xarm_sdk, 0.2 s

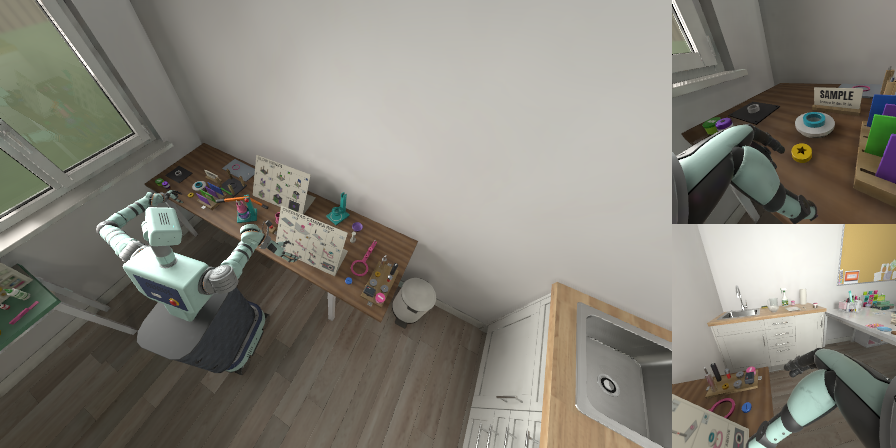R 330 -474 353, 55 -51 -66, -69 -72 -1, 81, tips 13 -10 103, 18 89 104, 3 90 105. L 604 520 61, 38 -43 -82, -74 -67 1, 47, tips 13 1 105, 13 -79 105, 6 -37 63. Base. Camera -153 -830 1370, 55 17 -82, 31 -95 2
right.set_servo_cartesian([329.9, -473.7, 352.9, -178.7, -48.9, -44.7])
right.set_gripper_position(850)
right.move_thumb(12.6, -10.3, 103.3)
right.move_index(17.8, 89.0, 104.3)
right.move_middle(3.4, 89.6, 105.3)
left.set_servo_cartesian([603.5, 519.5, 61.3, 179.6, -35.1, -47.6])
left.set_gripper_position(494)
left.move_thumb(13.0, 1.4, 104.6)
left.move_index(13.1, -79.1, 105.4)
left.move_middle(5.6, -36.8, 62.8)
base.move(0.0, 0.0, 0.0)

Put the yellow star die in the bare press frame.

right.set_servo_cartesian([330.0, -473.8, 352.7, -178.6, -48.8, -44.8])
left.set_servo_cartesian([622.3, 532.1, 58.0, 178.8, -34.7, -39.2])
left.set_gripper_position(491)
left.move_thumb(13.0, 0.8, 104.6)
left.move_index(13.1, -78.8, 105.4)
left.move_middle(5.7, -36.8, 62.9)
